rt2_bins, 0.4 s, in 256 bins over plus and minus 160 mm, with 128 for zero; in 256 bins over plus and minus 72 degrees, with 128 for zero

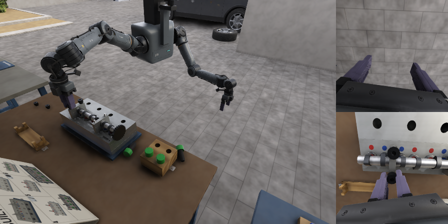R 265 -823 1030, 0 0 -100, 93 38 0, 22. L 615 183 666, 0 0 -100, 0 100 0, 94. Base. Camera 1066 -1023 1526, -53 59 -61, 74 67 1

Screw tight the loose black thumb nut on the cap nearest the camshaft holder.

0 128 128 128 128 129 47 152 128 128 128 128 128 128 0 128 128 128
